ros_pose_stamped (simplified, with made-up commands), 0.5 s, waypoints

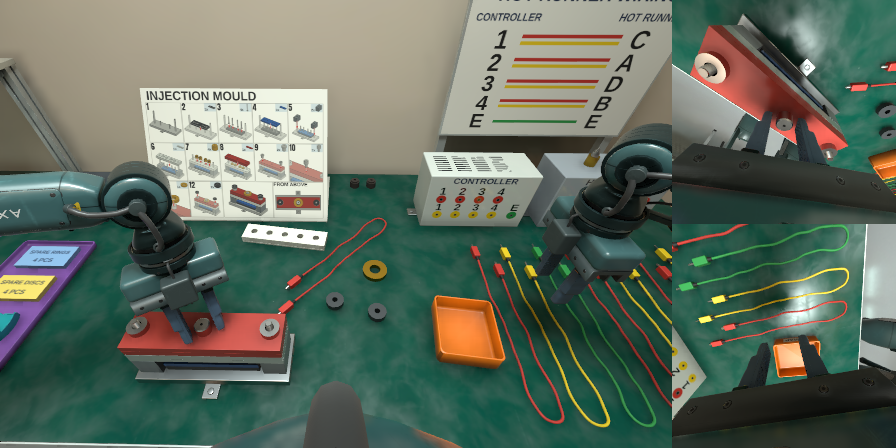R 399 -323 141, 0 -1 -100, -100 1 0, 40. L 344 190 112, -21 -12 -97, 48 -88 0, 34. Base. Head 0 43. Camera 112 0 526, 73 0 -68, 0 -100 0
right_pose: {position: {x: 0.3989, y: -0.3233, z: 0.1413}, orientation: {x: 0.704, y: -0.710, z: 0.001, w: 0.003}}
right_gripper: {position: 0.0402}
left_pose: {position: {x: 0.3435, y: 0.1901, z: 0.1120}, orientation: {x: 0.962, y: 0.247, z: -0.115, w: 0.030}}
left_gripper: {position: 0.0335}
base: {forward: 0.0000, left: 0.0000, turn_left: 0.000}
head: {pan: 0.000, tilt: 0.749}

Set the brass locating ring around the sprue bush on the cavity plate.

right_pose: {position: {x: 0.3982, y: -0.3236, z: 0.1418}, orientation: {x: 0.702, y: -0.712, z: 0.005, w: 0.004}}
left_pose: {position: {x: 0.3485, y: 0.1801, z: 0.1420}, orientation: {x: 0.962, y: 0.247, z: -0.116, w: 0.030}}
left_gripper: {position: 0.0338}
base: {forward: 0.0004, left: -0.0007, turn_left: 0.000}
